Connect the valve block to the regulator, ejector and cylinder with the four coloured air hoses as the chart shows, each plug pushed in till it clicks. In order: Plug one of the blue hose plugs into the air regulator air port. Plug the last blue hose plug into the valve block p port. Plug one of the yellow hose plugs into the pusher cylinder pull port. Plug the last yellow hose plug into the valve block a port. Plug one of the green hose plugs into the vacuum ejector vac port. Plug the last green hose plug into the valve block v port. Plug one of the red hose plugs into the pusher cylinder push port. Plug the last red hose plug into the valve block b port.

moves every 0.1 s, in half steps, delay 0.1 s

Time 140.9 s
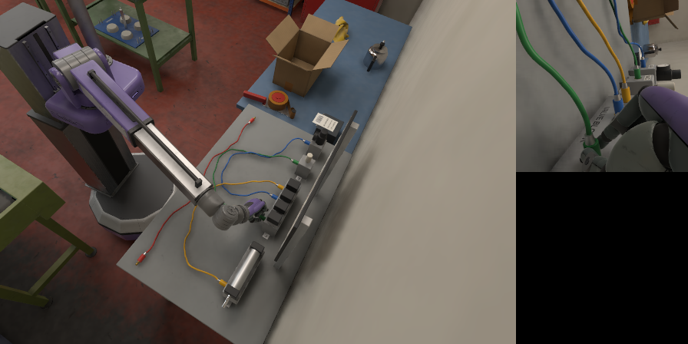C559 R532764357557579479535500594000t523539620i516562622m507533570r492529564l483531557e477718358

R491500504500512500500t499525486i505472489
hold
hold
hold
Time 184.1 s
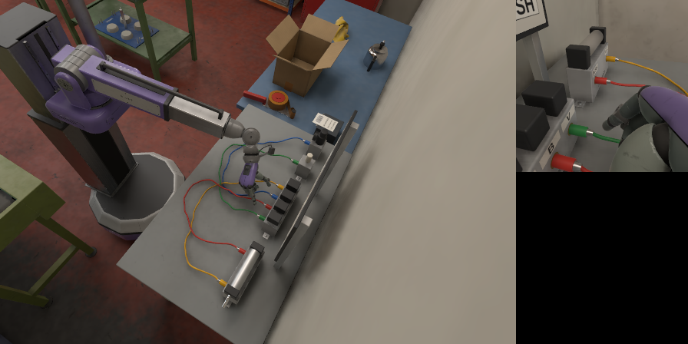C559 R526750378551579465444500417056t517492620i515590622m506536587r492531578l482532570e490709427

R430428538t498512502
R428430540
R428432538t500503501
R439444532
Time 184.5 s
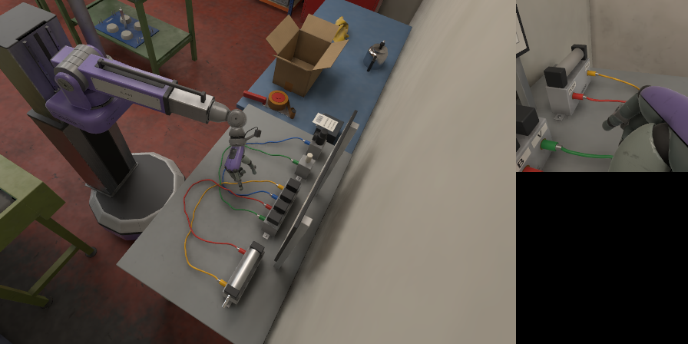C559 R514737385551579465444500417044t515504622i515590622m506536587r492531578l482532570e479700433

R455458522t500501500
R474474512
hold
hold
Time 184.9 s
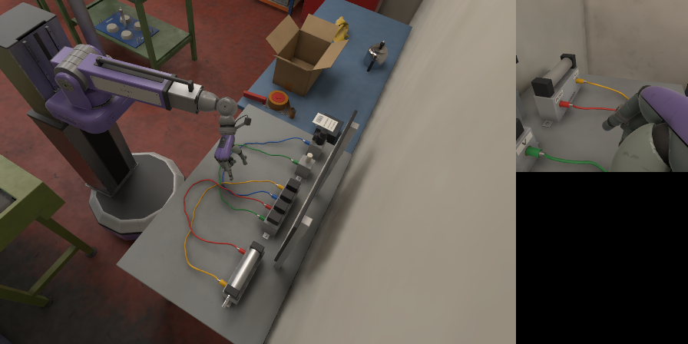C559 R506730389551579465444500417043t515505622i515590622m506536587r492531578l482532570e469693438

hold
hold
hold
hold
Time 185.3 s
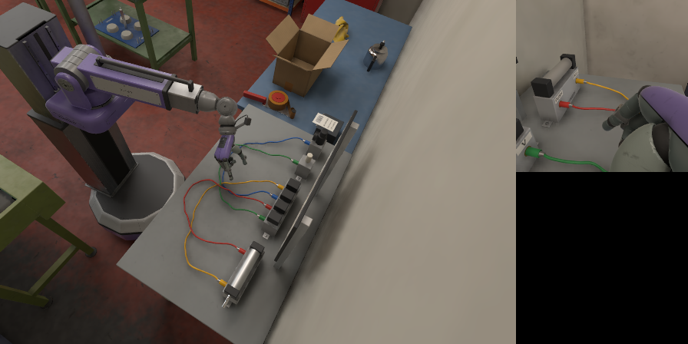C559 R506730389550579465444499417043t515505622i515590622m506536587r492531578l482532570e469692438

hold
hold
hold
hold
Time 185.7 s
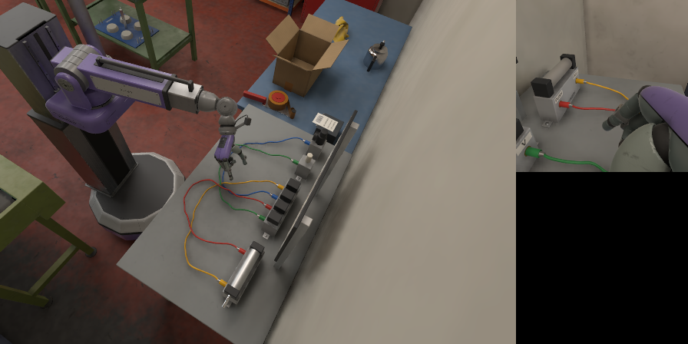C559 R506730389550579465444499417043t515505622i515590622m506536587r492531578l482532570e469692438

done
